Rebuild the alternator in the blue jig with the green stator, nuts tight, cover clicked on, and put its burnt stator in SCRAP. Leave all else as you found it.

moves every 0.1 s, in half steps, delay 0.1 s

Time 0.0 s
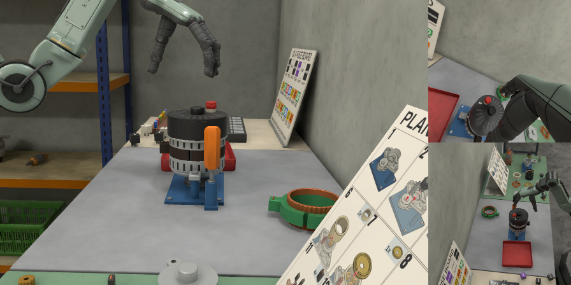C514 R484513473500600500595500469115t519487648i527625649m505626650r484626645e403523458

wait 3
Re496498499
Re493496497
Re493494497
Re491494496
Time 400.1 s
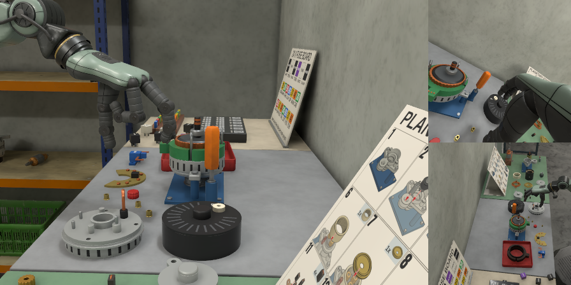C514 R466541427521598497594479473097t520498649i531614650m508614650r486548580e341497449

R471528458496478497500
R473526458498478498500
R474528456499478496500
R472530456498476498500
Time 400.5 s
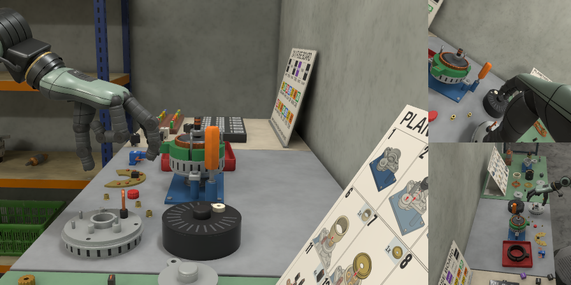C514 R460547417524597500596476490097t520498649i531614650m508614650r486548580e339497454

R472528456498476498500
R470528454497476495500
R467534447497472495500
R471530452498476498500
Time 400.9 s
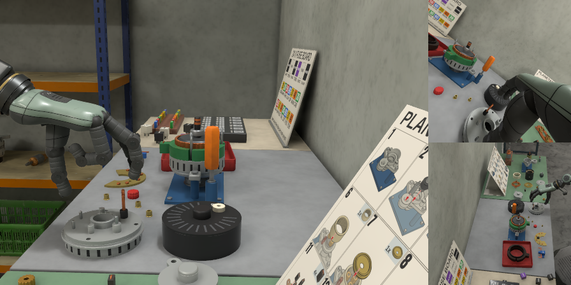C514 R453554407528596504596472508097t520498649i531614650m508614650r486548580e345497456

R480520468498484500500
R489510484498490502500
hold
R498502500
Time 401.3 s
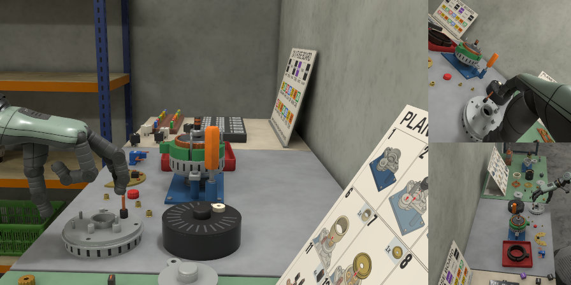C514 R450558401528596506594471520097t520498649i531614650m508614650r486548580e351498452

hold
R500500500
hold
hold
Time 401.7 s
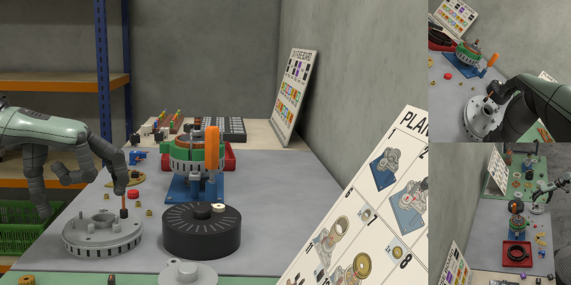C514 R449558401528596506594472520097t520498649i531614650m508614650r486548580e351498452

hold
hold
hold
R500502500
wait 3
R501512504500498500500
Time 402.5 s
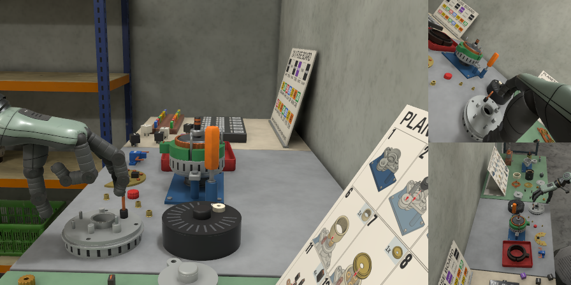C514 R449558401528596506594472520097t520498649i531614650m508614650r486548580e351498452

R503524507
R505534507500496498500
R505538507
R501538504500498500500
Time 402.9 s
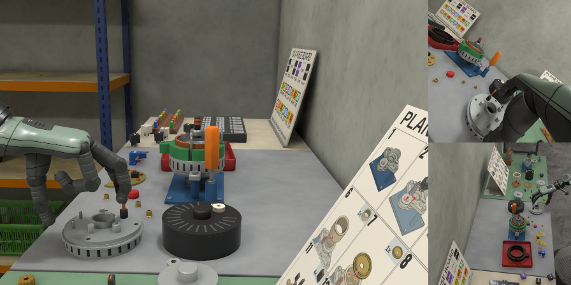C514 R450563402528596506593471521097t520498649i531614650m508614650r486548580e352498451

R500536500
R500528500
R500520500
R500512502
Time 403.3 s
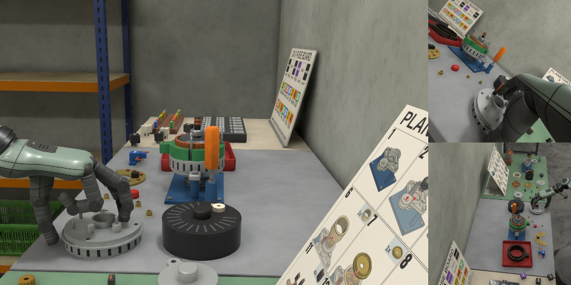C514 R450570403528596507593471522097t520498649i531614650m508614650r486548580e353498449

Rt499501500i500498500m500498500
Rt499504500i500494500m500495500
Rt500508500i500491500m500491500
Rt500511500i500489500m500490500
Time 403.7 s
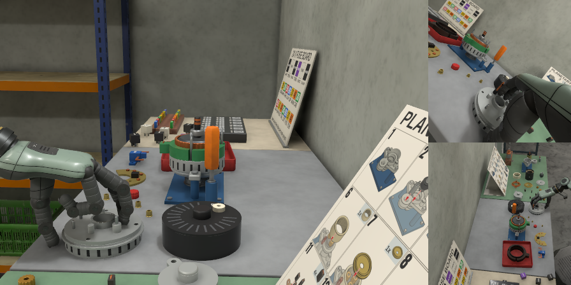C514 R450571403527596506594472522094t520499649i530612650m508612650r486548580e353498449

Rt500513500i500499500m500489500
R500506502t500502500m500495500
Rt500499500m500495500
Rt500499500m500495500
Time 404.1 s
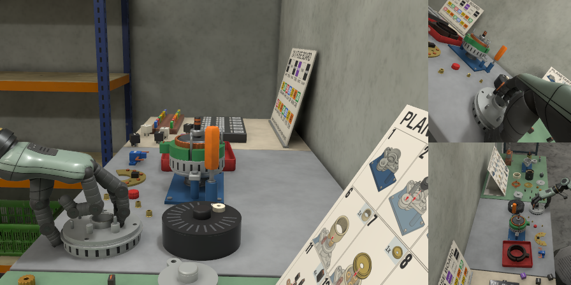C514 R450571403528596506593472522082t520505648i530607650m508605650r486548580e353498449

hold
Rm500495500
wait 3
Rt500508501i500496501m500497500r500500499
Rt500520500i500490500m499491499r500500497
Rt501532498i499485500m499486498r500500496
Rt501534497i499485500m499484498r500500496
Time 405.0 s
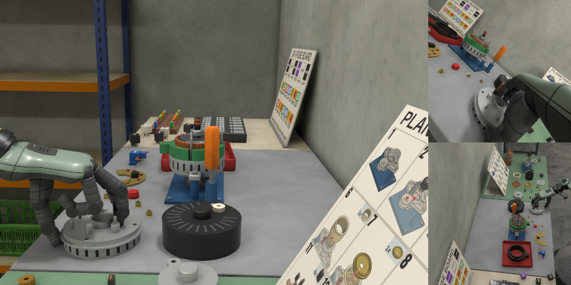C514 R450571403528596506593471522080t520506649i530605650m508603650r486548578e353498449

Rt502534497i499484500m500484498r500500496
Ri499483499m500485498r500500497
Ri499482499r500500497
Rm499486498r500501497
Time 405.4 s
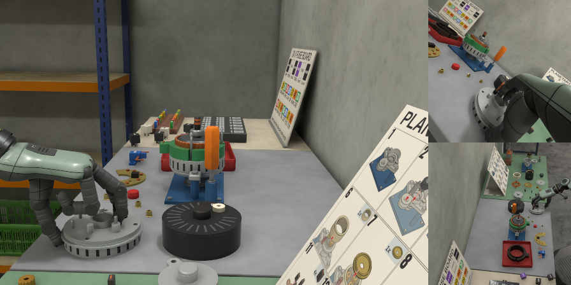C514 R450571403529596506593471522077t519507649i530606650m509601649r487548573e353498449

R502504502
R503494505i499483499r500501497
R506478511
R515454527r500501498
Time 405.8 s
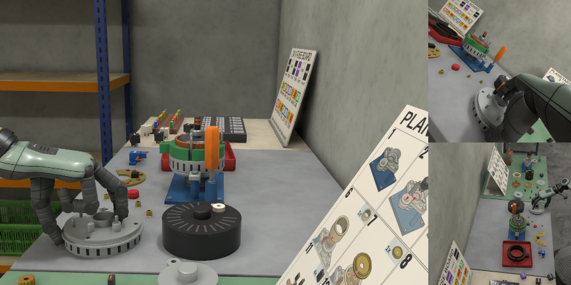C514 R451570403528596506593471522077t519507649i530606650m508600649r486550570e353498449

R524432543
R529418552500502498500r500502498
R532416557
R535416560
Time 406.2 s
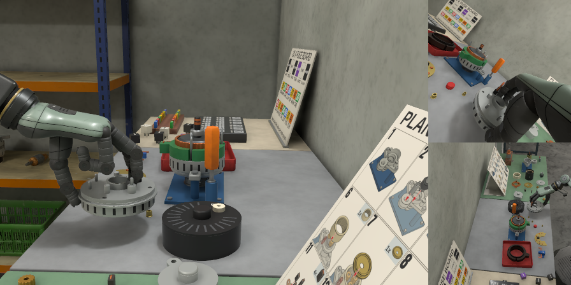C514 R456555413528596506594472521077t519507649i530606650m508600649r486551568e348498453

R535416560
R536416558501500496500
R535420562
R539432571
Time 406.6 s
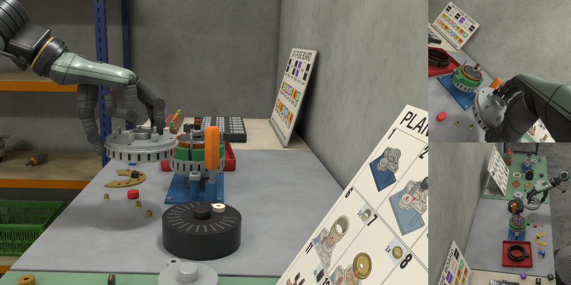C514 R464538426528596505593471521077t519507649i530606650m508600649r486552567e345498452

R544444578503500496500
R549464585
R552482589
R552492589
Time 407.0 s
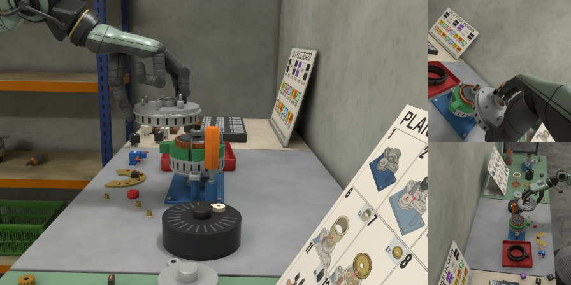C514 R474528444529596506593470521077t519507649i530606650m508600649r486552567e347498449

R549496585501502496500
R541498573
R532502557
R518514532
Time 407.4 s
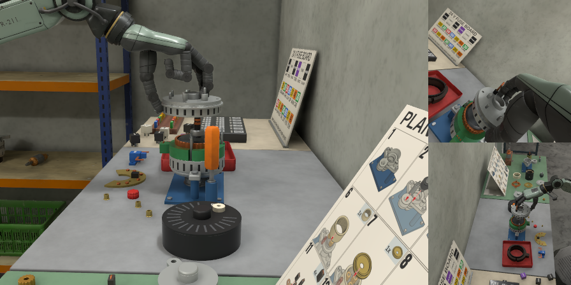C514 R485527461530595505593470520077t519507649i530606650m508600649r486552567e355498447

R506530511
R502530502
R500522500
R498512498
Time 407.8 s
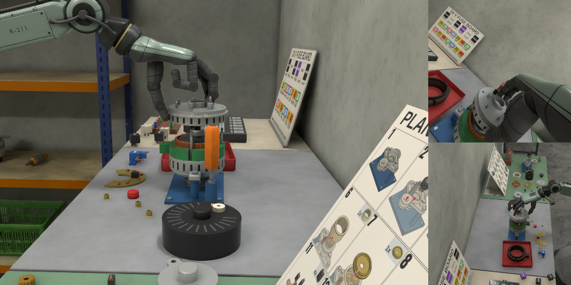C514 R486533465530595505593469520077t519507649i530606650m508600649r486552567e357498447

hold
hold
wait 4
R500502500500500500500t503533496
R500508500500500502500
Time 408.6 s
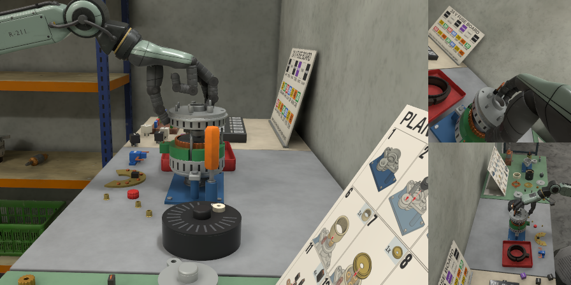C514 R486534464530595505593469520077t519507649i530606650m508600649r486552567e356498447

R500510500
R500506500498500500500
R500504500
R500506502500500500500
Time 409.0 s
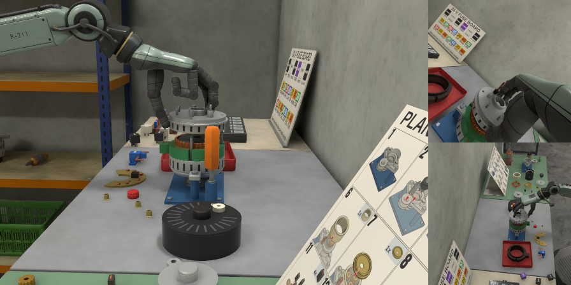C514 R487536464529595505593470520076t520508649i530606650m508601649r486552567e357498447

R498506502
R498506500
R498510500
R500512502500500502500
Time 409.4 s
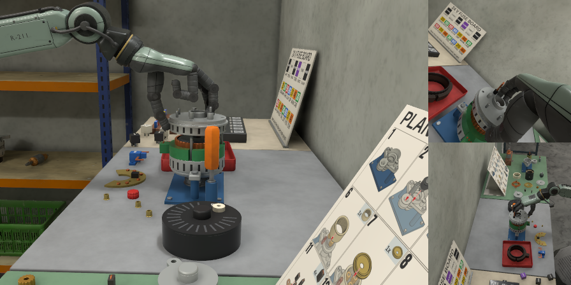C514 R486538464529595504593470520076t520508649i530606650m508601649r486552567e357498447

R500514502
R500514502
R498516502
R498514502
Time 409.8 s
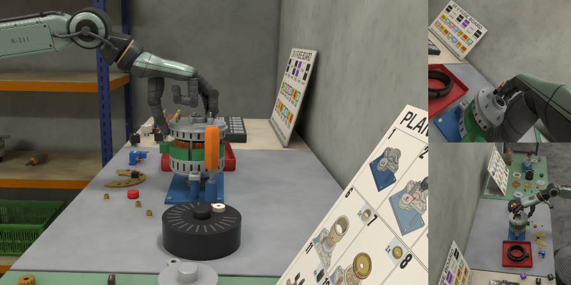C514 R486541464529596504594471520076t520508649i530606650m508601649r486552567e357498447

R498514500
R500514500
R500514502500500500500
R498512502
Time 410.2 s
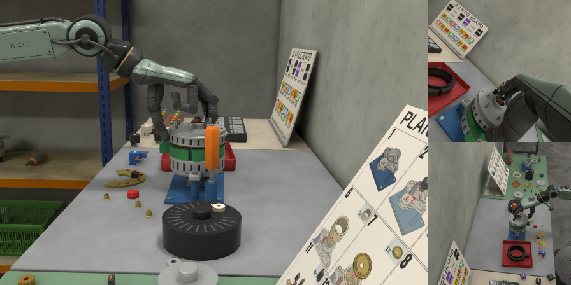C514 R486544464529596504594471520076t520508649i530606650m508601649r486552567e357498447

R498512502
R498514502
hold
hold
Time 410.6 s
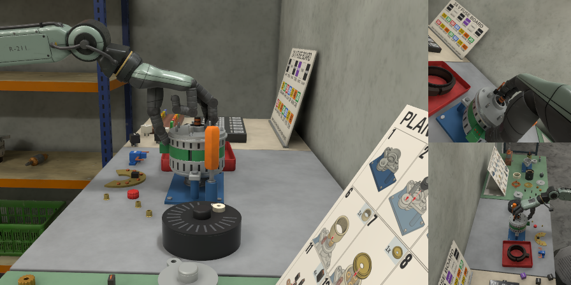C514 R486545464530595504593469520076t520509649i530606650m508601649r486552567e356498447

Rt502531497i499481499m500486499
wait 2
R498506500
R496502499502498502500
R498500502
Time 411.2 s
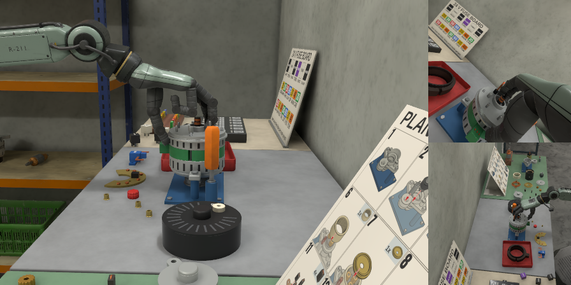C514 R486545464530595504593469520076t520509649i530607650m508601649r486552567e356498447

R498496502500500500500
hold
hold
R498498500t502523498i499486500m500490499
Rt501508500i500495500m500497500
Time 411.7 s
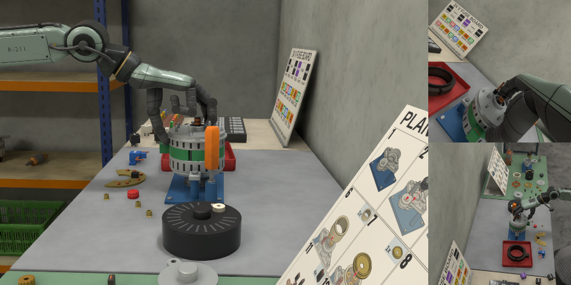C514 R486545464531595504593469520077t519508649i530607650m508601649r486552567e355498447

Rt500499500i500501500m500501500
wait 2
Rt500499500i500501500m500501500
Rt500497500i500502500m500503500
Rt500494500i500505500m500508500r500498504
Rt500496500i500505500m500508500r500497507
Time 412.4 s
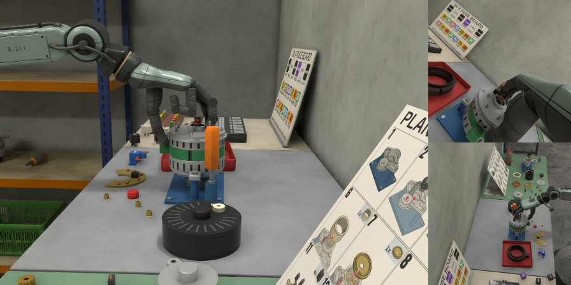C514 R486545464530595504593469520084t519504649i530610650m508604650r486552567e355498447

Rt500499500i501505500m500507500r500497508
Rm500502500r500499507
R500490502m500499500r500500505
R500478502m500498500r500500503
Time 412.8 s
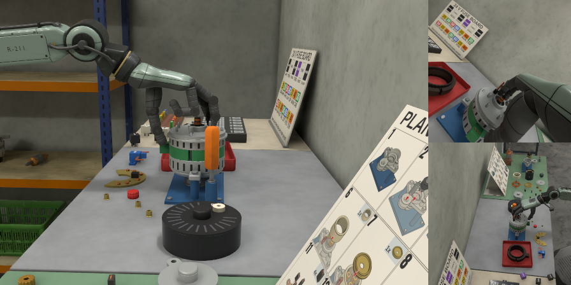C514 R486545464531595504593469520092t519502649i530614650m508612650r487548577e355498447

R500468500r500500502
R498464498i500498500
R496462487i500496500
R492466476i500496500
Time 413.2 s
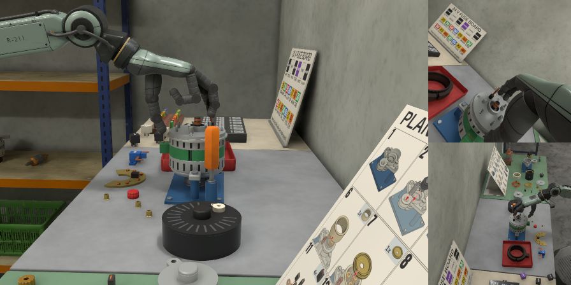C514 R486537464531595504593469520091t519502649i531614650m508610650r487548579e355498447

R492476478i500497500
R495484485i500498500
hold
R500498498
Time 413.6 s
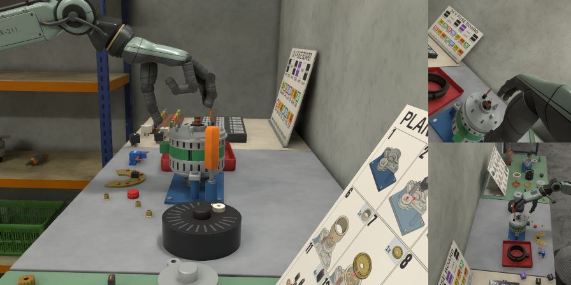C514 R484533459531595505593469520089t519502649i531610650m508610650r487548580e354498447

hold
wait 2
Rt500499500i498502500m499493499
Rt500494500i495507500m498469489
Rt500489500i492511500m498452468
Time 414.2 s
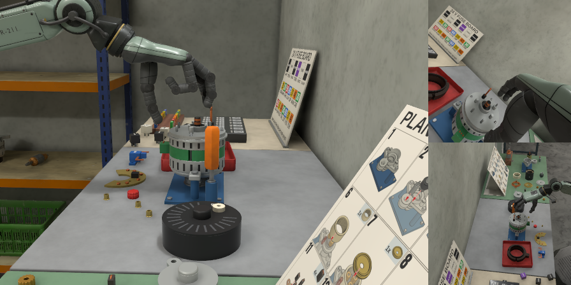C514 R484532459531595504593469520088t519502649i529612650m508605649r487548580e354498447

Rt500487499i492511498m500456450
Ri494506498m504476460
Ri497502499
Rm500497492
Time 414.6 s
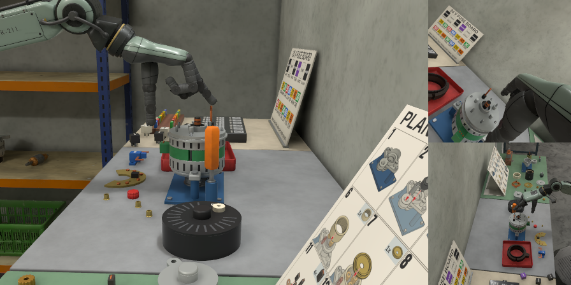C514 R484532459531595504593469520080t519487648i520621650m508553598r487548580e354498447

Rm500500494
R498500500t501501501i500497501m500500495
R492502490502502502500t501505501i500493501
R484504479501506504500t500508501i500490501m500500499
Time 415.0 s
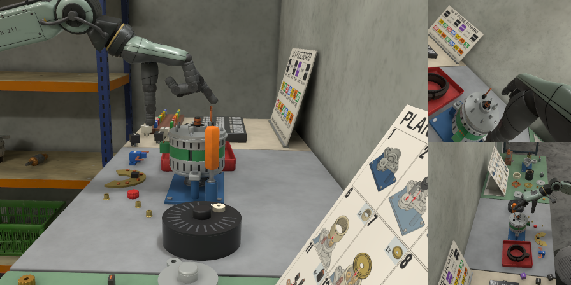C514 R484533459530595505593469520081t519487648i520622649m508552590r487549580e354498447

R470516464500512508500t500510501i500490500
R460534452500518512500t500509501i500491500
R460558452499522514500t500506500i500490500
R467574459499522514500t500504498i500490497
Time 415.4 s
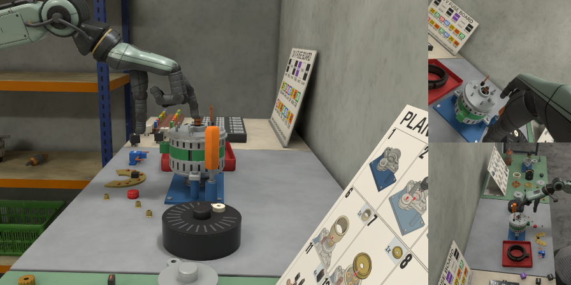C514 R477538450524597502597476510061t520500651i520608650m508552590r487549580e350498447

R468584463501520515500t500503498i500490491
R472584464500520512500t500506499i501491486
R472582464500520512500t500508499i502491484
R472578466500520512500t500509496i502491490
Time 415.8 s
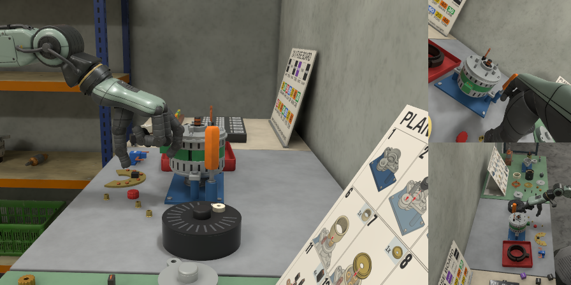C514 R470556442514599500599486494048t520506648i521593638m508552590r487549580e346498447

R477568471500518512500t500510488i501491496
R482556478498514510500t501511482i501491499
R489536484499510506500t502510485i501490500
R492522490t502510492i501495500
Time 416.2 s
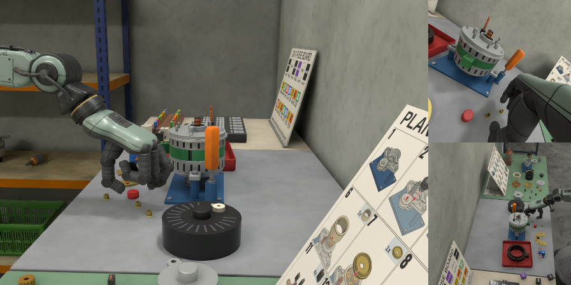C514 R464571436506600499598494482027t521521633i523581631m508552590r487549580e347498448

R497510495500502502500t501510498i501495500
R498502500t500508500
Rt500506500i500498500
Rt500502500
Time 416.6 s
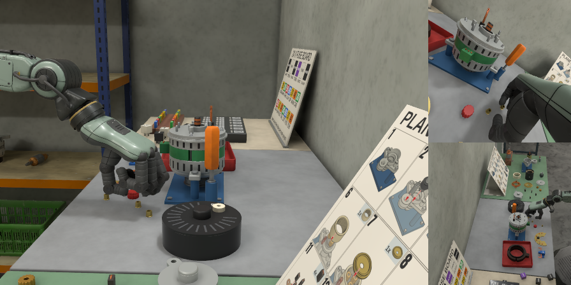C514 R464572435505600499598495480013t522532629i524575631m508552590r487548580e347498448

Rt500502500
Rt500503500
Rt500501499i500498499
Rt501504498i501494498m500500497r500500498
Rt500502500i500501500m500501500r500500501
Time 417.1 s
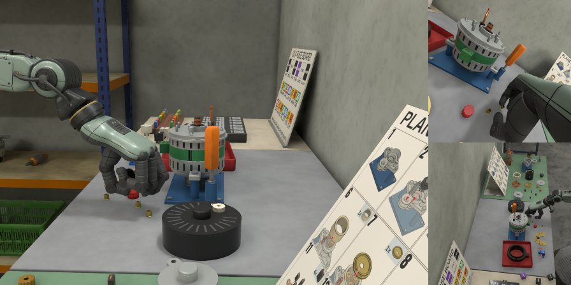C514 R464572435505600499598495480009t522536629i524575630m508552590r487549580e347498448

Rt500503499i500499499m500500499r500500499
R500502500t500500501i500503501m500500502r500500501
R501510506
R502518513i500502501
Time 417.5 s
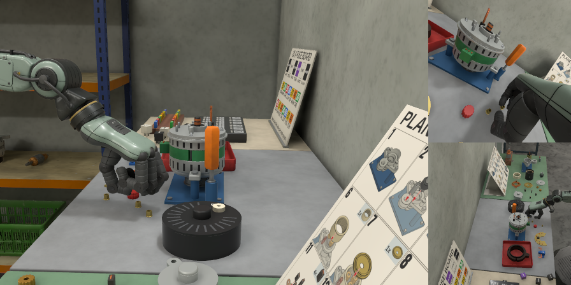C514 R464573435505600499598495481005t522539628i524573630m508552589r487549579e347498448

R503522515
R504522513
R502518509
R499514504
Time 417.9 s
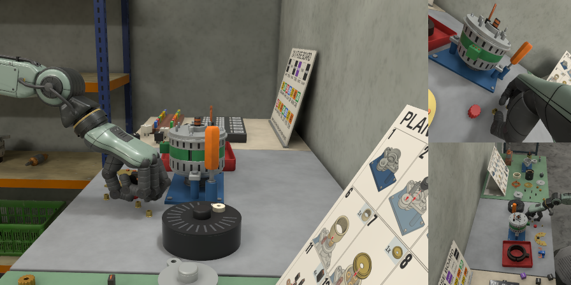C514 R464577438505600499598495480007t522538629i524575630m508552590r487548580e348498447

R498512502
R500508500
R500504500
hold
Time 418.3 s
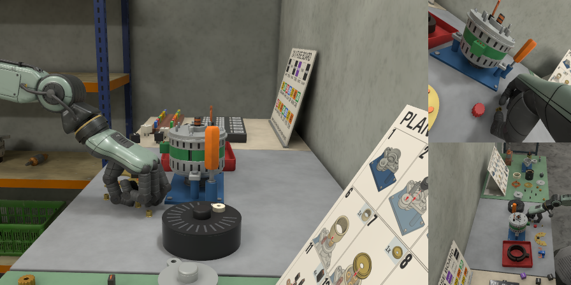C514 R464580439505600499598495481007t523538629i524575630m508552590r487548580e349498447

hold
Rt500502500i500498500
Rt500505500i500495500
hold
Ri501495500
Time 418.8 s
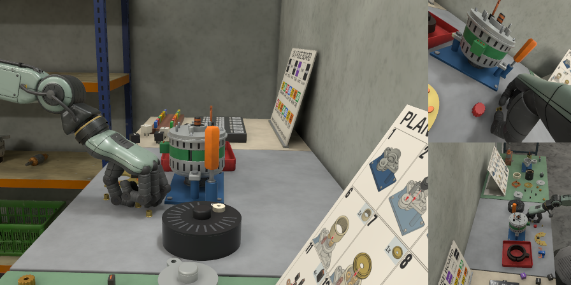C514 R464580439505600499598495481004t523540629i524573631m508552590r487548580e349498447

Rt500502500i501495500
Rt500503500i501495500
Rt500500499i500499499m500500499
Rt500502497i500498497m500500497r500500498
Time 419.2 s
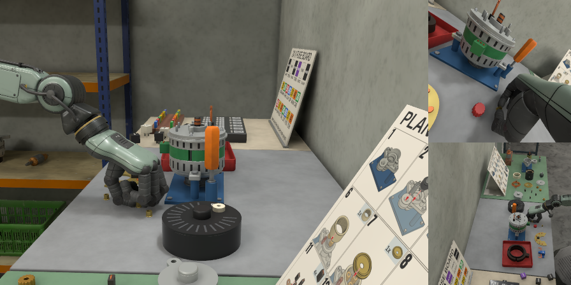C514 R464580439505600499598495481000t522543629i525568631m508552590r487548580e349498447

Rt501505496i501496496m500499496r500500496
Ri501496498m500500496
Ri501495498m500500496r500500496
Rt501505498m500500496r500500497
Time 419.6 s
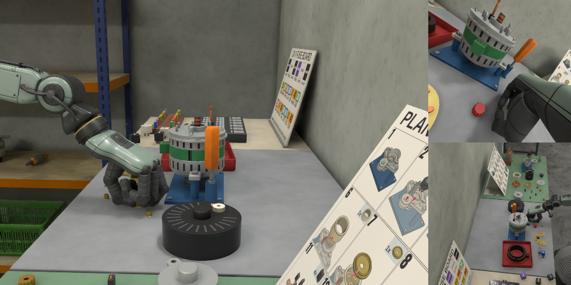C514 R464580439505600499598495481000t522542628i525568630m508552586r487549576e349498447

Rm500500496r500500497
Rm500500496r500501497
hold
R500498500m500500496r500501497
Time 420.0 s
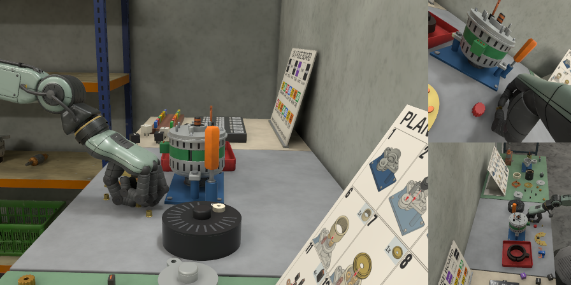C514 R464580439505600499598495481000t522542628i525568630m508552581r487549572e349498447

R500490500t501504499i500496499r500501497
R502478500m500501498
R513460507t500503499i500497499r500502498
R524444513m500501500r500501500
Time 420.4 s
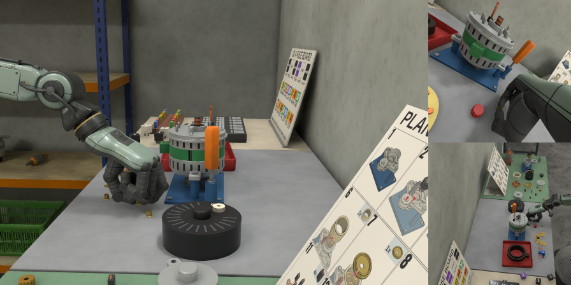C514 R464577439505600499598495480000t523542629i525568631m508553577r486550569e348498447

R535426519
R541414522m500500501r500499501
R544408523m500500502r500499501
R542408524t501503499i500498499
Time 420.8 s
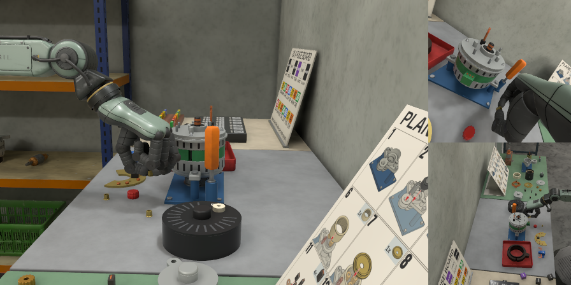C514 R471562442505600499598495480000t522542629i524568631m508554577r486551569e352498447

R542412524r500500501
R542420524m500500501r500500501
R548444526r500500501
R552470528
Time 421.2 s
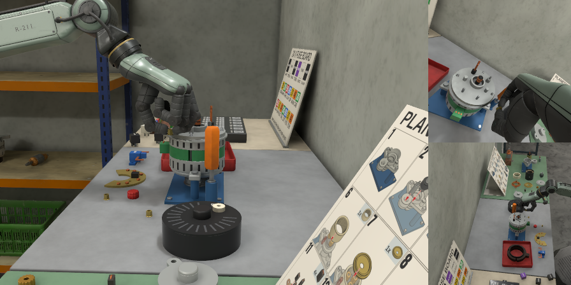C514 R481543448505600499598495480000t523542629i524568631m508553579r486551570e362498447

R541496522
R526510515
R511516506
R502516500
